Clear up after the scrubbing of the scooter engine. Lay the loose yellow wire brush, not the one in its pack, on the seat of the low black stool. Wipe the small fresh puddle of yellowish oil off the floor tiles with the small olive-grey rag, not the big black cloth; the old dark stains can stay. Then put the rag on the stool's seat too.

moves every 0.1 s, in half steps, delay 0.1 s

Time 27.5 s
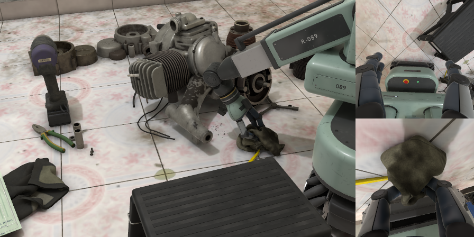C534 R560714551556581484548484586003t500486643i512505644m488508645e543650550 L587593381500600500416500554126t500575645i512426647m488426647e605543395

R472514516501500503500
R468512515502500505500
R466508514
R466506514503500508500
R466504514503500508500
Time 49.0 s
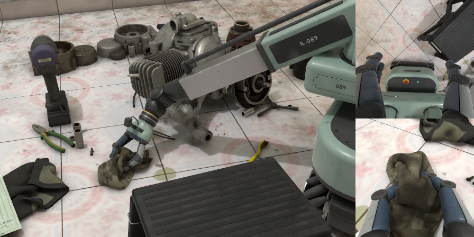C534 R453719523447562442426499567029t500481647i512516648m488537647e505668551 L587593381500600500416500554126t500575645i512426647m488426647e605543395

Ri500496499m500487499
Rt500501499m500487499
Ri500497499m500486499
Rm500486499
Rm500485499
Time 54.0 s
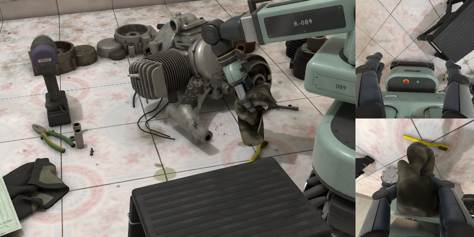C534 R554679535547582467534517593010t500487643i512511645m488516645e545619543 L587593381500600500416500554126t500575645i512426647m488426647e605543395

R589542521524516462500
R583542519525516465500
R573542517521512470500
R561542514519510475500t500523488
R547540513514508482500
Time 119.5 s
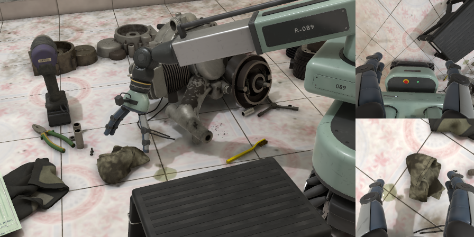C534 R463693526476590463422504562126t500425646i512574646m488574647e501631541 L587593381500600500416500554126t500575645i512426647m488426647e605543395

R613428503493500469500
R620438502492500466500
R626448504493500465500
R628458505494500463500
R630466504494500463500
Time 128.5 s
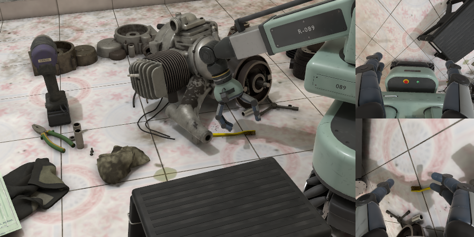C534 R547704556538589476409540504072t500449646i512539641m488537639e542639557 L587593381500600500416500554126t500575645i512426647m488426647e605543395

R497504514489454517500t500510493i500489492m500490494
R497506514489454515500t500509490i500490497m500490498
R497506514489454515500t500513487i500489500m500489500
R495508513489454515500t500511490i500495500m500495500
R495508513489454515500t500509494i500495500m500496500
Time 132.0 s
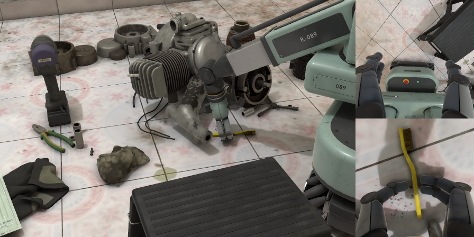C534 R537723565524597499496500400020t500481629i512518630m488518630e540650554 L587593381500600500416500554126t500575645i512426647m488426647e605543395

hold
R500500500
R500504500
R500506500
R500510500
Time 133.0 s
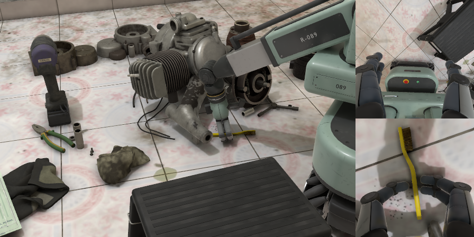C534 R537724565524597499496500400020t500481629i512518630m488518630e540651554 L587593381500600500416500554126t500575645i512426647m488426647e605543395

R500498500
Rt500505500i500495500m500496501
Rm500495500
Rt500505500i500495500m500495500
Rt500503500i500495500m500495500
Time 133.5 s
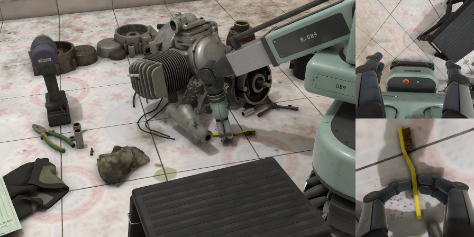C534 R537724565524597499496500400013t500485629i512514631m488514630e540651554 L587593381500600500416500554126t500575645i512426647m488426647e605543395

Rt500503500i500495500m500495500
Rt500503500i500495500m500495500
Rt500499500i500495500m500501500
Ri500495500m500501500
Rt500501499i500500499m500499500
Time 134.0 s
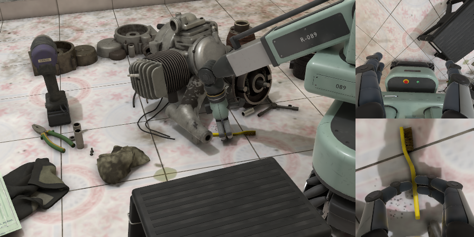C534 R537724565524597499496500400006t500487630i512507631m488511630e540651554 L587593381500600500416500554126t500575645i512426647m488426647e605543395

Rt500504498i500500499m500497499
Rt500506497i500499498m500496498
Rt500504498
R499496502t500504498i500497498m500496498
R500488500m500496499
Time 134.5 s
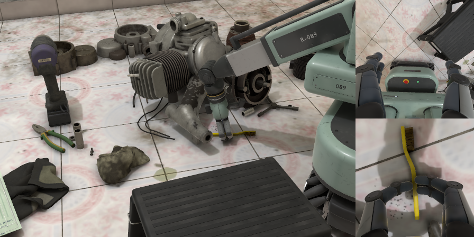C534 R537724565524597499496500400004t500488629i512508630m488510630e540651554 L587593381500600500416500554126t500575645i512426647m488426647e605543395

R501482503
R505480504i500496498
R510480506
R517484511
R521484513
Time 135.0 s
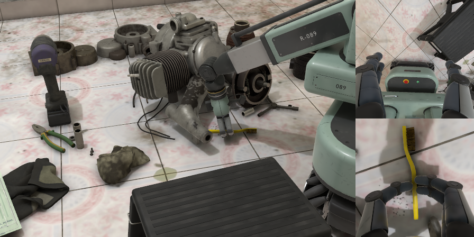C534 R538721566524597499496500400004t500488629i512508630m488509630e541648554 L587593381500600500416500554126t500575645i512426647m488426647e605543395

R519484512
R515478511
R508466506
R503460503
R502470501
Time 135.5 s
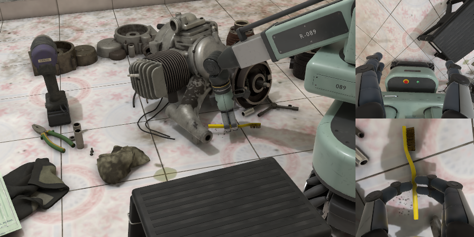C534 R542717568524597499496500400004t500488629i512508630m488509630e544645556 L587593381500600500416500554126t500575645i512426647m488426647e605543395

hold
R500492500
hold
hold
R502476496501502498500
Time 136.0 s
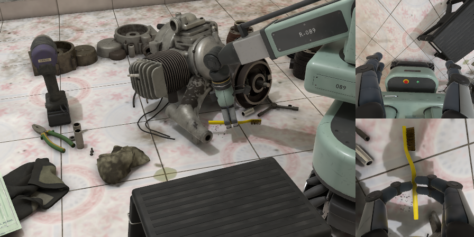C534 R542714568524597499496500400004t500488629i512508630m488509630e545642556 L587593381500600500416500554126t500575645i512426647m488426647e605543395

R506452490502504496500
R513422479503510493500
R518404466505516487500
R518390451507522483500
R517384438509528482500
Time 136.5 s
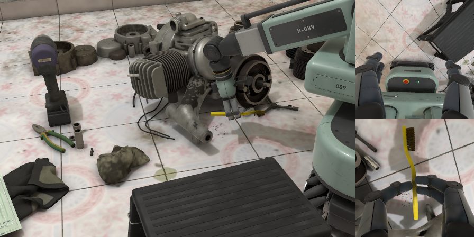C534 R544701564529596499490502401004t500488629i512508630m488509630e545634553 L587593381500600500416500554126t500575645i512426647m488426647e605543395

R510382424509532482500
R502384416509534482500
R491390407508536486500
R480398401507536488500
R470406395506536492500
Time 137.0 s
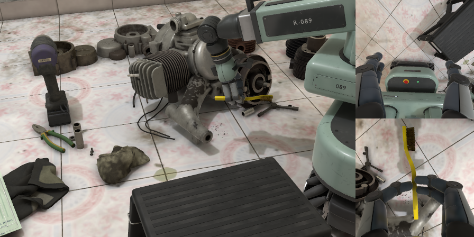C534 R544678548539592498469511406004t500488629i512508630m488509630e543617541 L587593381500600500416500554126t500575645i512426647m488426647e605543395

R462414392505534493500
R458420387503534497500
R455426384503532499500
R456432380501530503500
R458436377502528505500
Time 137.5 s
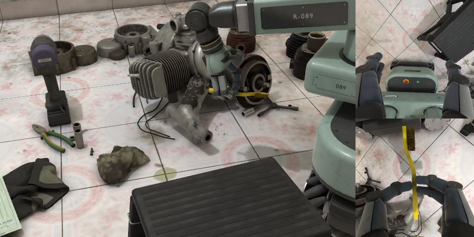C534 R536662526540591492448516416004t500488629i512508630m488509630e537604526 L587593381500600500416500554126t500575645i512426647m488426647e605543395

R461440374502528505500t500504498m500496497
R465442371500528504500
R470444369500526506500
R477446367500526506500
R484450366500524506500
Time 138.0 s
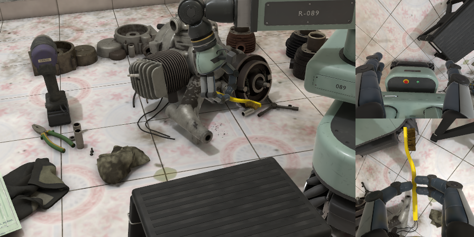C534 R528649497534593487431515429004t500488629i512508630m488509629e533592505 L587593381500600500416500554126t500575645i512426647m488426647e605543395

R491452364500524506500
R498452363501524507500
R507454362501524507500
R516456362500522506500
R522460362500522506500
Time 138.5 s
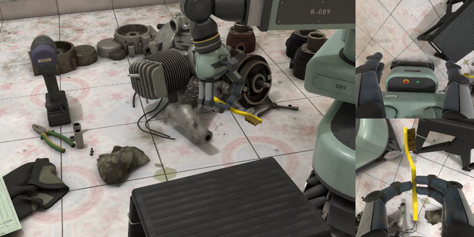C534 R528639469527595484420513441004t500488629i512508630m488509629e535584485 L587593381500600500416500554126t500575645i512426647m488426647e605543395

R527464362500522504500
R533468362500522504500
R537474362500522506500
R543480364499522508500
R547492366499524508500
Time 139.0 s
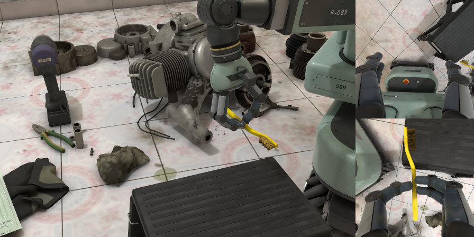C534 R533634444521596481412510453004t500488629i512508630m488509629e541579469 L587593381500600500416500554126t500575645i512426647m488426647e605543395

R548504368499524508500
R546522378498522510500m500497499
R540538393497520512500
R532552418496516509500
R522558442496510509500
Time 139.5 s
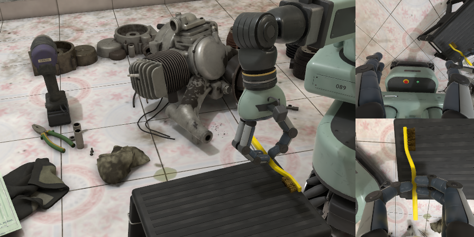C534 R541637419511597479406504467004t500488629i512508630m488509630e552580450 L587593381500600500416500554126t500575645i512426647m488426647e605543395

R512556466498506506500
R507548483
R502530494
R501516498
hold
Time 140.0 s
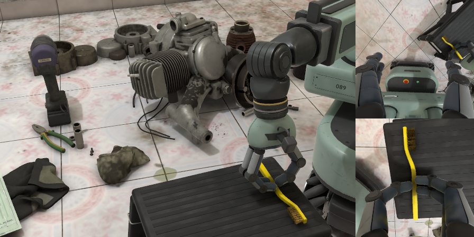C534 R543647413508597478404501471004t500488629i512508630m488509630e556588444 L587593381500600500416500554126t500575645i512426647m488426647e605543395

hold
hold
hold
R502504501
R502508501
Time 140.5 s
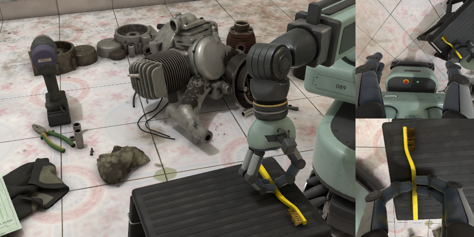C534 R543648413507597477404500471004t500488629i512508630m488509630e556589444 L587593381500600500416500554126t500575645i512426647m488426647e605543395

R500512500
R500512500
R500514500
R500498500
hold
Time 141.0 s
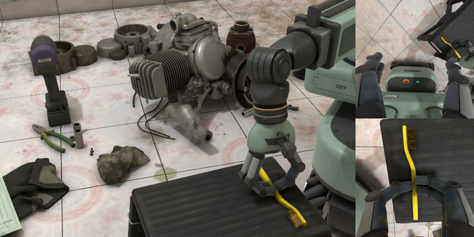C534 R543650413507597477404500471004t500488629i512508630m488509629e556591444 L587593381500600500416500554126t500575645i512426647m488426647e605543395

hold
hold
hold
hold
Rt500503499
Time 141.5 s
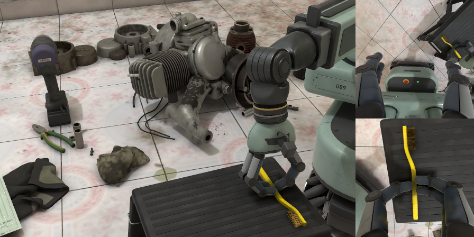C534 R543649413507597477404501471004t500488629i512508630m488509630e556590444 L587593381500600500416500554126t500575645i512426647m488426647e605543395

Rt500502499i500498499m500499499
R500496500t500499500i500501500m500501500
R500494500t500497500i500503500m500502500
R500492500t500495500i500505500m500504500
R500482500t500489501i500513500m500511500
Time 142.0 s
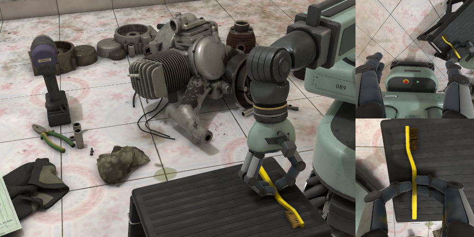C534 R543649413507597477404500471009t500485629i512510630m488511630e556590444 L587593381500600500416500554126t500575645i512426647m488426647e605543395

R499468502t500492500
R495446507500502500500t500495500
R489428515i500504500m500504500
R472420536502504501500t500489501i500514503m500514503
R454420559504504502500t500485508i500517510m500518510
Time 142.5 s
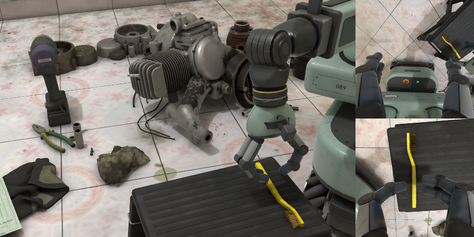C534 R542640414507597477404500471028t500477630i512522630m488522630e556584445 L587593381500600500416500554126t500575645i512426647m488426647e605543395

R436442582506506502500t500486509
R423468598507506503500t500492506i500508505
R417496606508508501500
R414514609508508501500
R416528610508508501500
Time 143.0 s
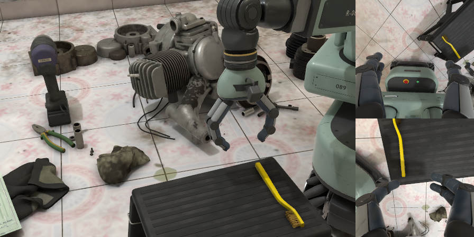C534 R528632432505598481403500476061t500461639i512539640m488539640e547576456 L587593381500600500416500554126t500575645i512426647m488426647e605543395

R416536608507508503500
R417542606507508503500
R418548605509508504500t500499500
R419552603509506504500
R421556604507506503500
